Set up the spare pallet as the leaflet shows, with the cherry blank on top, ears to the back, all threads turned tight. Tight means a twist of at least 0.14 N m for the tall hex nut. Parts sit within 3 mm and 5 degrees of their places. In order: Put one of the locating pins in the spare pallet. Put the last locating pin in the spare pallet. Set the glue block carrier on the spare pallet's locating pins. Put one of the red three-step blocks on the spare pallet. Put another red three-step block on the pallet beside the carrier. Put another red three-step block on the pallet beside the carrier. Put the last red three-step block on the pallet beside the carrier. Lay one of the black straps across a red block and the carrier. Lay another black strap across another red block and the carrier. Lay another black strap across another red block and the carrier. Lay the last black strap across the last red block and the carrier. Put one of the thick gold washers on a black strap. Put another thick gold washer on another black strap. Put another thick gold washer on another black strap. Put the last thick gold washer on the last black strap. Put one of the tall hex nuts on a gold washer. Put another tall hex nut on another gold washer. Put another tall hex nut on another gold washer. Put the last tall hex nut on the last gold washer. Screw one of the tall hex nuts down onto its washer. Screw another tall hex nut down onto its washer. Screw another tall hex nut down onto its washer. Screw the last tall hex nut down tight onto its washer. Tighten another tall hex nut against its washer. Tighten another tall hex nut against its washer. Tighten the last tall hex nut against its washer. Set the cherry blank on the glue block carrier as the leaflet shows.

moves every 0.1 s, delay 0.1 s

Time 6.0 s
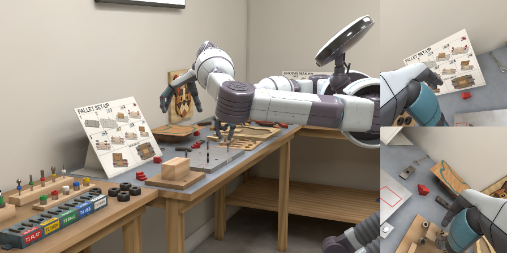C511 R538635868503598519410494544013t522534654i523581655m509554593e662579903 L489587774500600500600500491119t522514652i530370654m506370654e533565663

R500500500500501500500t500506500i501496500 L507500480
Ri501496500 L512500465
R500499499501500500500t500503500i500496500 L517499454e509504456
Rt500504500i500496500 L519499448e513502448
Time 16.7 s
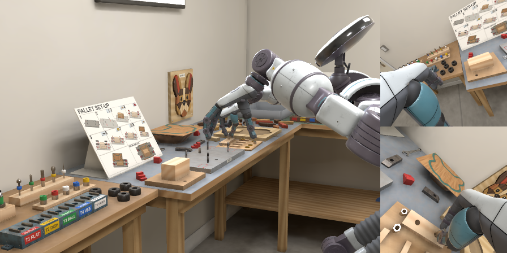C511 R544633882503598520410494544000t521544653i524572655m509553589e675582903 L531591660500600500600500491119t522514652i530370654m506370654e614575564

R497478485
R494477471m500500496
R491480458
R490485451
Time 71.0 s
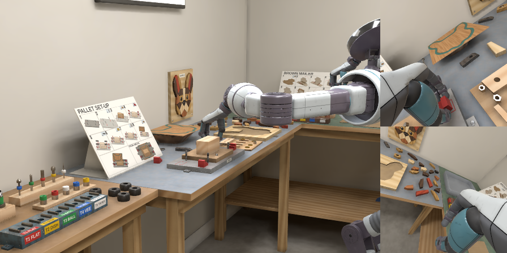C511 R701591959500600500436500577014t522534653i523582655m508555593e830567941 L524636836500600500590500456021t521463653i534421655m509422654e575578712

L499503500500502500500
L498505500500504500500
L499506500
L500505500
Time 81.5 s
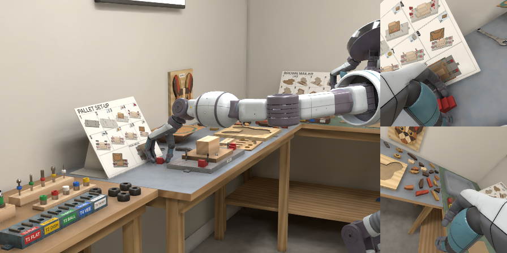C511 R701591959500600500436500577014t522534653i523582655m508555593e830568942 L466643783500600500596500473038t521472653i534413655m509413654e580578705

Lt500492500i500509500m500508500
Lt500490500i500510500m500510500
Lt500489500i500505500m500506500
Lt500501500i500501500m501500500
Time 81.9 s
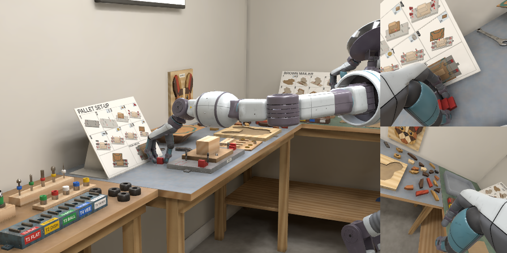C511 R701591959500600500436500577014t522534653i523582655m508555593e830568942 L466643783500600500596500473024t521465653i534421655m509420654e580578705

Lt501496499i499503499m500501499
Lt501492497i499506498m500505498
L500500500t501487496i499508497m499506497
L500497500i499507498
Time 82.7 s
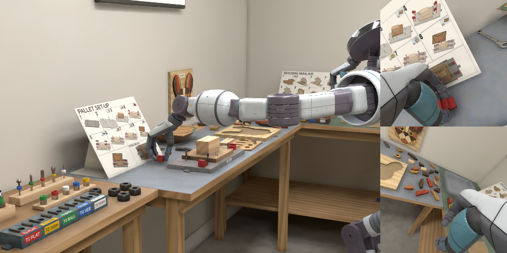C511 R701591959500600500436500577014t522534653i523582655m508555593e830568942 L466639783500600499596500473021t521464653i534423655m509422654e581578705

L525472476500506500500
L534479466500508500500e533496466
L539490463500510500500e538498464
L537504464501509499500
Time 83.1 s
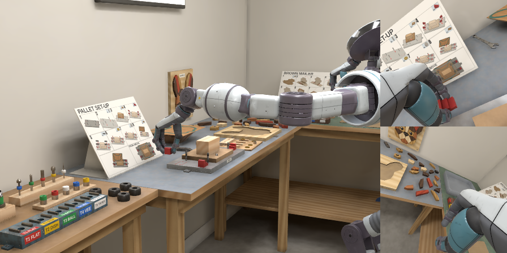C511 R701591959500600500436500577014t522534653i523582655m508555593e830568942 L477630773499600499593500464021t521464653i534423655m509422654e589576696

L531512471501507499500
L519517482500504499500
L508515493
L502509499500501499500
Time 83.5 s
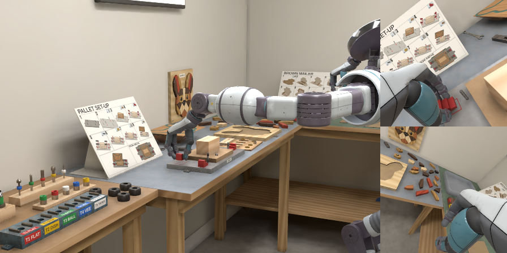C511 R701591959500600500436500577014t522534653i523582655m508555593e830568942 L488634763499600500590501456021t521464653i534423655m509422654e603575684

hold
L500500499
hold
hold
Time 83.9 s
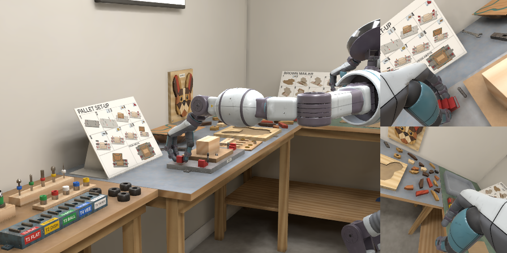C511 R701591959500600500436500577014t522534653i523582655m508555593e830568942 L488636762500600500590500456021t521464653i534423655m509422654e603575684

Lt502486496
L499501501500499500500
L498502503500497500500
L498503503500496499500
L499503502
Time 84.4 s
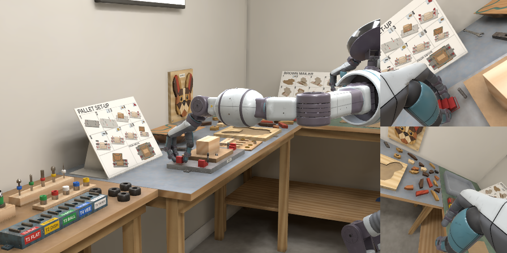C511 R701591959500600500436500577014t522534653i523582655m508555593e830568942 L487637763500600500591500458021t521464653i534423655m509422654e603575685

L500503501
L501502500
hold
L500500500
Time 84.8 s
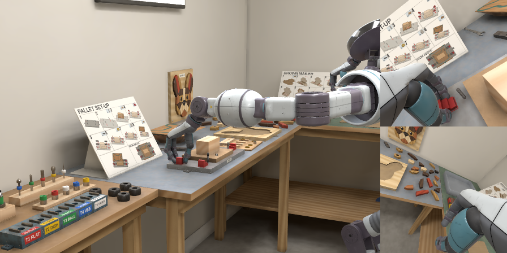C511 R701591959500600500436500577014t522534653i523582655m508555593e830568942 L487638763501600500591499460021t522464653i534423655m509422654e602575685

hold
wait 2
L500501500t501493498i499504499m499503499
Lt499500500i500501500m500501500
Lt500501500i500499500m500499500
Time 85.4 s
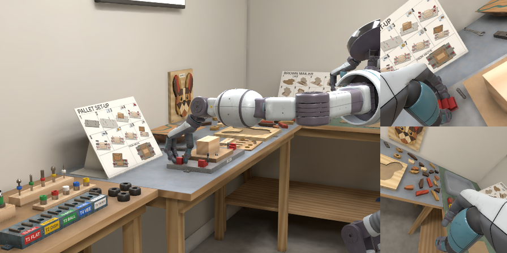C511 R701591959500600500436500577014t522534653i523582655m508555593e830568942 L487638763501600500591499460022t522464653i534423655m509422654e602575685

L500499500i500499500
L500491500i500498500m500498500
L500481501t500501500
L500471506500499500500t500504500i500495500m500495500e499502501
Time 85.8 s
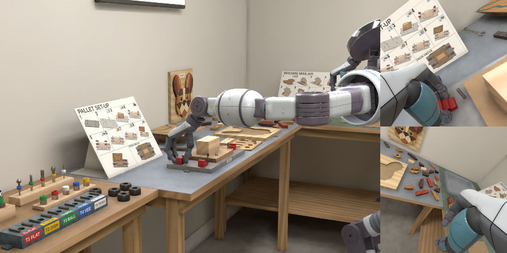C511 R701591959500600500436500577014t522534653i523582655m508555593e830568942 L487637763501600500591499460025t521466653i534421655m509421655e602574685

L501467515500496501500t500508500i500491500m500492500e492503506
L501471531499488500500i500491500m500492500
L501477545500479500500t500503500
L502485553500472500500
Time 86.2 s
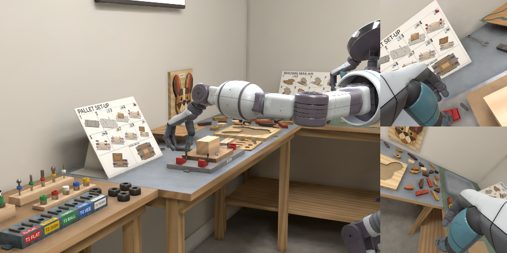C511 R701591959500600500436500577014t522534653i523582655m508555593e830568942 L488624770500600500594500467039t521473653i534413655m509413655e599575687

L502490555500467500500
L502494556500465500500
L502498557499465500500
L502502557499465500500
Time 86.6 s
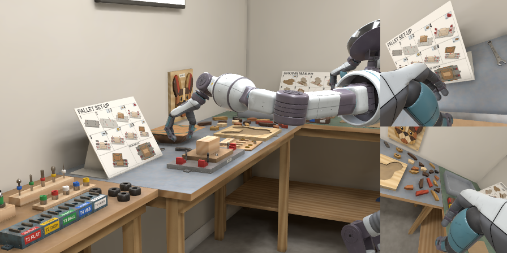C511 R701591959500600500436500577014t522534653i523582655m508555593e830568942 L488619791501600501599499510042t521473653i534411655m509411655e584576702

L502505557499465500500
L503507556499465500500e458509574
L503510555499467500500
L502511548498471500500
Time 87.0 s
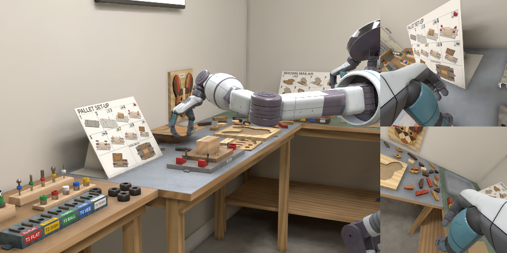C511 R701591959500600500436500577014t522534653i523582655m508555593e830568942 L489621814500600501582499557042t521473653i534411655m509411655e565581728

L502514539498477499500e480502558
L502515534499480499500e486489548
L501519531500483500500e490485541
L501526529500487500500e492494538
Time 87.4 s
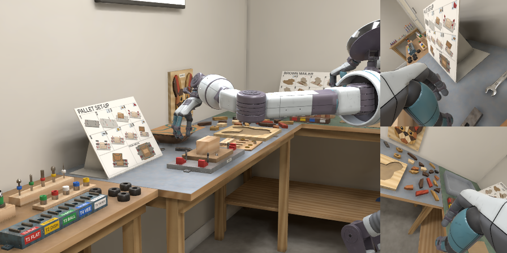C511 R701591959500600500436500577014t522534653i523582655m508555593e830568942 L490626831500600500557500582042t521473653i534411655m509411655e557580753

L501527520500493500500
L500521509500497500500
L500511500
hold
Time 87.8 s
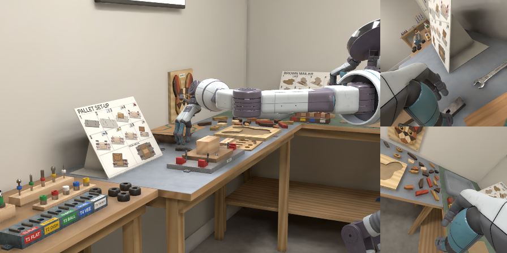C511 R701591959500600500436500577014t522534653i523582655m508555593e830568942 L490635840500600500546500589042t521473653i534411655m509411655e554580763

hold
L500500501
hold
hold
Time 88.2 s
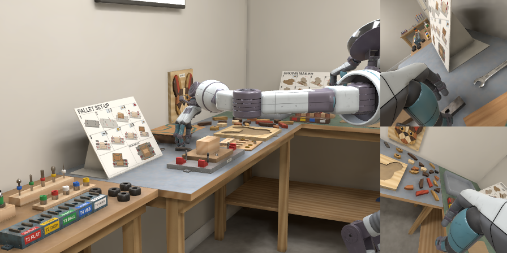C511 R701591959500600500436500577014t522534653i523582655m508555593e830568942 L490636840500600500546500589042t521473653i534411655m509411655e554581763

L497504502
L495509505500501500500
L495514505
L496515503
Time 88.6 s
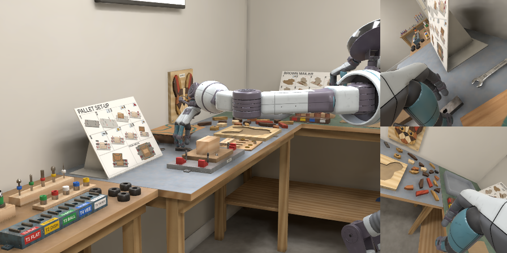C511 R701591959500600500436500577014t522534653i523582655m508555593e830568942 L489637840500600500546500589042t521473653i534411655m509411655e554581765

L498513501
L499509500
L500505500
hold
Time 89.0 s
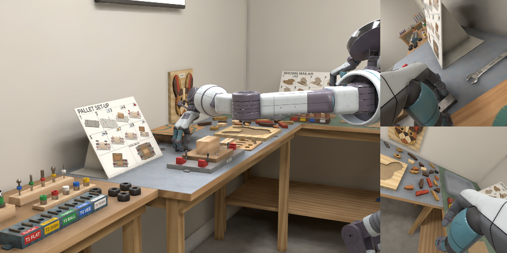C511 R701591959500600500436500577014t522534653i523582655m508555593e830568942 L488643842500600500547500588042t521473653i534411655m509411655e554583766

hold
hold
Lt500495500i500505500m500504500
Lt500491500i500508500m500507500
Lt500488500i500511500m500510500
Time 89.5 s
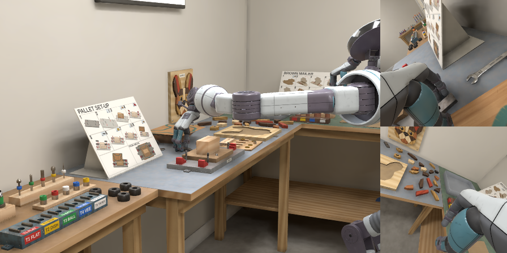C511 R701591959500600500436500577014t522534653i523582655m508555593e830568942 L488643842500600500547500588041t521473653i534411655m509412655e554583766

Lt500487500i500512500m500511500
Lt500488500i499501500m500511500
L500504499t501497498i499504498m500500499
Lt501491496i498506497m499501497
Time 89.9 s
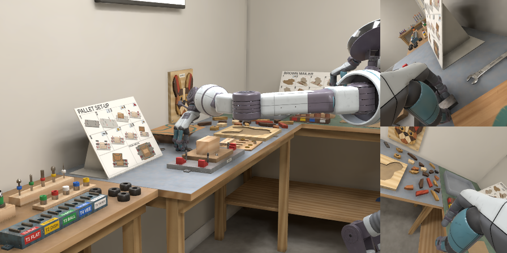C511 R701591959500600500436500577014t522534653i523582655m508555593e830568942 L488643842500600501547500589021t521463654i534420656m509423655e554583766

Lt501486494i499510497m499504496
L499500499i499508498
L500495499t502485496i499509498m500506498
L500486499
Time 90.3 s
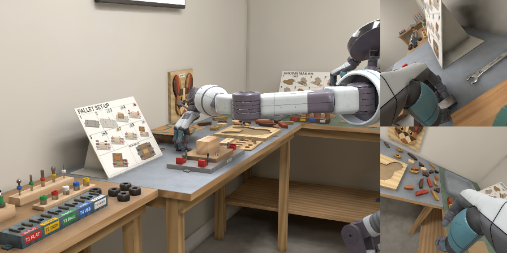C511 R701591959500600500436500577014t522534653i523582655m508555593e830568942 L488643842500600500547500588019t520462652i534421654m509423653e554583766

L503477499500503500500e500489495
L512466495500511500500e503485480
L523461490499521500500e507486463
L531464485500528500500e511489451
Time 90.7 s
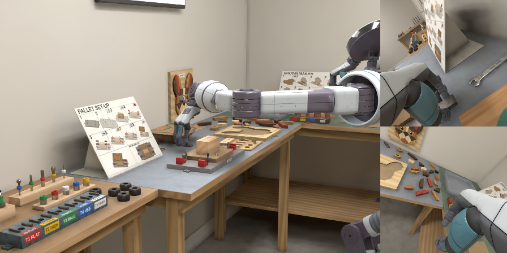C511 R701591959500600500436500577014t522534653i523582655m508555593e830568942 L490635841500600500552500585019t520462652i534421655m509422653e554580762

L534475483500532500500e515494444
L536482483500534500500e519497441
L537486483500535499500
L539489483500535499500
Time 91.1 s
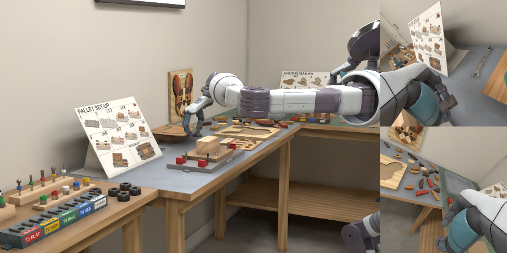C511 R701591959500600500436500577014t522534653i523582655m508555593e830568942 L503624834499600500584501555019t520462652i534421655m509423653e560577741

L539492482500535499500
L540494481500535499500
L540496481500535499500
L540499481501535499500
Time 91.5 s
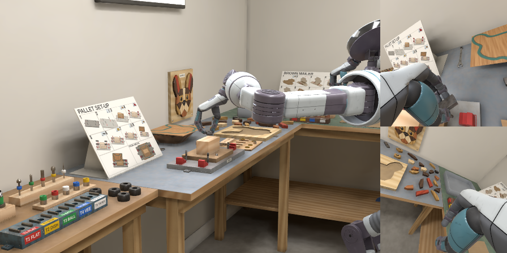C511 R701591959500600500436500577014t522534653i523582655m508555593e830568942 L520620827499600499600501508019t520462652i534421655m509423653e571578718

L540502481501533499500e539505451
L539507482500526499500e536507458
L535511484500518499500e530506470
L522513490501509498500
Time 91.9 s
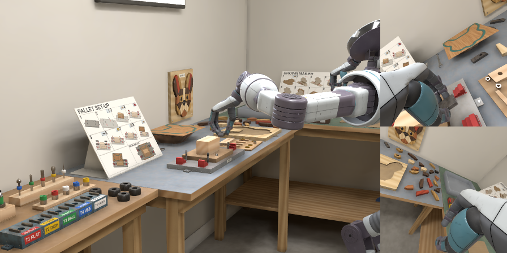C511 R701591959500600500436500577014t522534653i523582655m508555593e830568942 L536621820499600499593501464019t520462652i534421655m509423653e587579698

L509512496
L501508500
hold
hold
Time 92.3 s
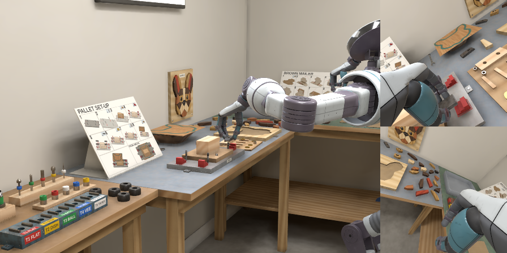C511 R701591959500600500436500577014t522534653i523582655m508555593e830568942 L542625817500600500590500456019t520462652i534421655m509423653e592580693

hold
hold
L500501500500501501500
L500502499
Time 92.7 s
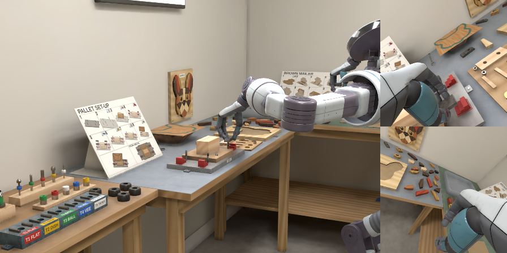C511 R701591959500600500436500577014t522534653i523582655m508555593e830568942 L542626817500600500590500456019t520462652i534421655m509423653e592580693

L501504499
L501504500
L500505500
L500505500
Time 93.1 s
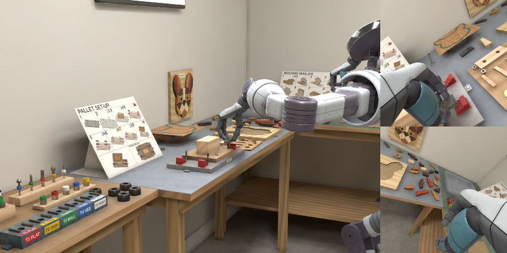C511 R701591959500600500436500577014t522534653i523582655m508555593e830568942 L542627817499600500590501456019t520462652i534421655m509423653e593580693

L500506500
L500507500
L500499500
hold
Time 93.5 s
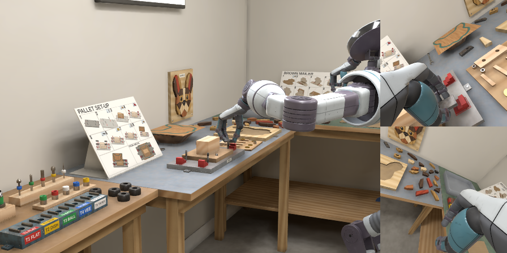C511 R701591959500600500436500577014t522534653i523582655m508555593e830568942 L543628817499600500590501456019t521462652i534422655m509423653e592580693

hold
hold
hold
hold
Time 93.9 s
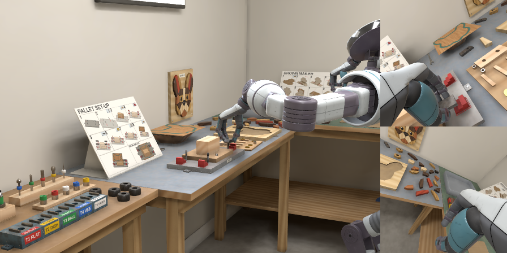C511 R701591959500600500436500577014t522534653i523582655m508555593e830568942 L543628817499600500590501456019t520461652i534422655m509422654e593580693

L499497500
L499494500
L500492500
L500493500
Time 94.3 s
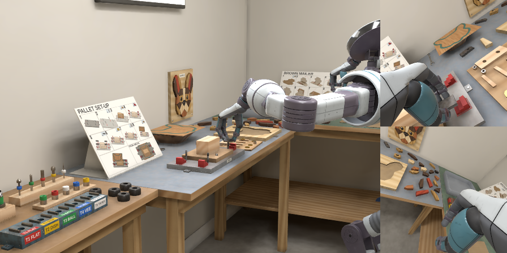C511 R701591959500600500436500577014t522534653i523582655m508555593e830568942 L542627817499600500590501456019t520461652i534422655m509422654e592580693

hold
Lt504486496m499508497
hold
hold
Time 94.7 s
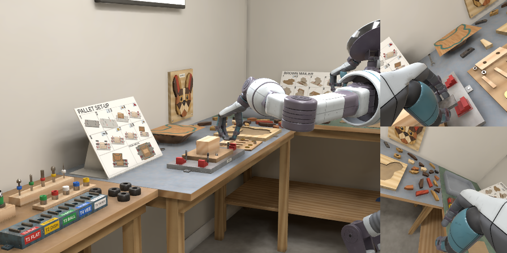C511 R701591959500600500436500577014t522534653i523582655m508555593e830568942 L542626817499600500590501456019t521461652i534421655m509422654e592580693

L500500500502500499500
L499502499504499496500
L499504498505499496500
L500505499503499497500
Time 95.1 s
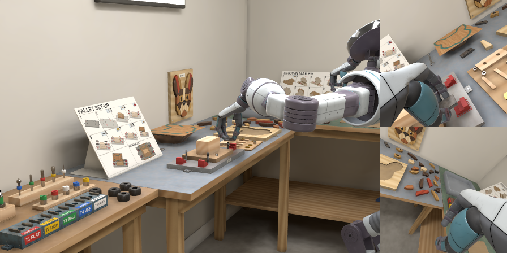C511 R701591959500600500436500577014t522534653i523582655m508555593e830568942 L542626817503600504590499456019t522462652i534421655m509423654e593580692

L501505500
L500505501500500500500
L500505500
L500506499
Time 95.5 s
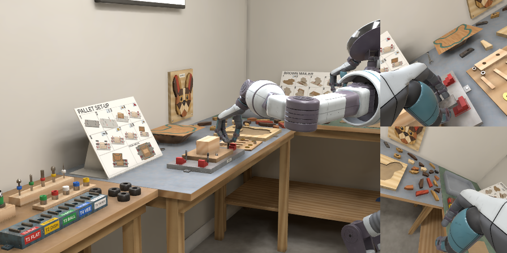C511 R701591959500600500436500577014t522534653i523582655m508555593e830568942 L542628817504600506590499457019t522462653i534421655m509423653e594580691

L501507499
L500498500
Lt502486496m499506497
L501495500
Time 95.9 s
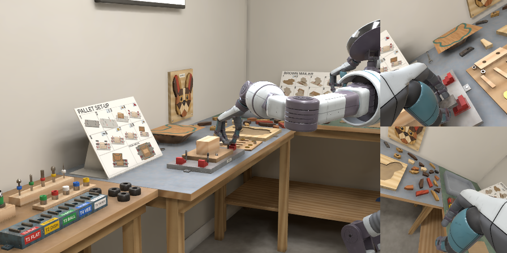C511 R701591959500600500436500577014t522534653i523582655m508555593e830568942 L542629817504600506590499457019t522462652i534421655m509423654e594580691

hold
hold
hold
L501496500
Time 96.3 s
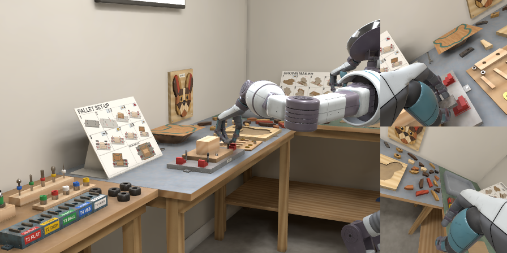C511 R701591959500600500436500577014t522534653i523582655m508555593e830568942 L542629817504600506590499457019t521461652i534421655m508422653e594580691

L501493499
L501492499
L500493500
L500496500
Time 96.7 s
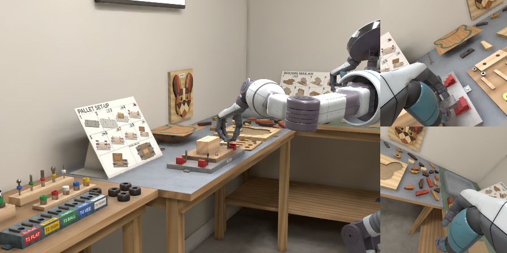C511 R701591959500600500436500577014t522534653i523582655m508555593e830568942 L542626817504600506590499457019t521461652i534421655m508422653e594580691

hold
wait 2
L500500501
L500502501501500498500
L500504501
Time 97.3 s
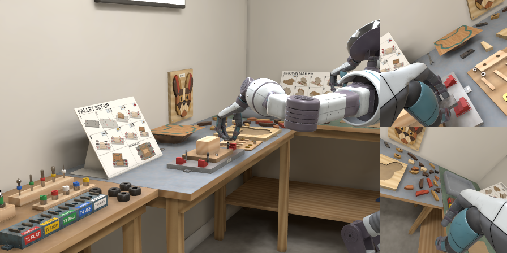C511 R701591959500600500436500577014t522534653i523582655m508555593e830568942 L542626817504600506590499457019t521461652i534421655m508422653e594579691

L500504500
L500504500
L500505500500501500500t501486496m500507498
L500505500
